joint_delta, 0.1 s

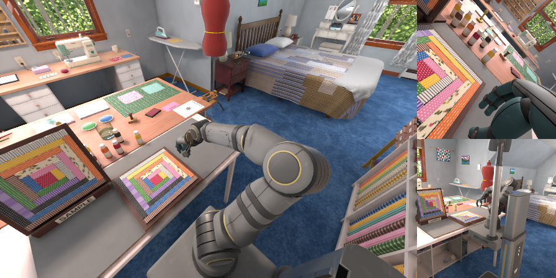R joints 130 34 103 130 -30 27 -11, 391 -163 137, 0 0 -100, 100 0 0, 28, tips 13 19 104, 20 60 105, 5 59 105. Torso joints 554. Base. Camera -5 99 670, 49 -52 -70, -73 -69 0

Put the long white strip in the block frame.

done
